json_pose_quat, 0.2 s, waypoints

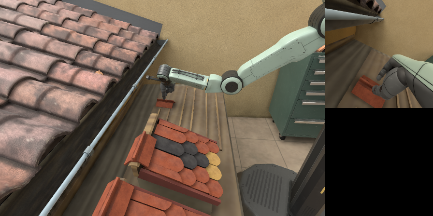R 792 92 887, 17 2 -98, 26 -97 3, 9, tips 20 36 149, 21 76 150, 8 52 90, -13 48 80. Base. Camera 194 919 1468, 51 -66 -55, -83 -55 -10
{"arm": {"position": [0.792, 0.092, 0.887], "rotation": [0.003, 0.988, 0.130, 0.087], "gripper": 0.009, "thumb": [0.020, 0.036, 0.149], "index": [0.021, 0.076, 0.150], "middle": [0.008, 0.052, 0.090], "ring": [-0.013, 0.048, 0.080]}, "base": [0.000, 0.000, 0.000]}

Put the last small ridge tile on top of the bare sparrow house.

{"arm": {"position": [0.792, 0.092, 0.876], "rotation": [0.004, 0.988, 0.128, 0.087], "thumb": [0.019, 0.035, 0.148], "index": [0.020, 0.076, 0.150], "ring": [-0.013, 0.048, 0.079]}}
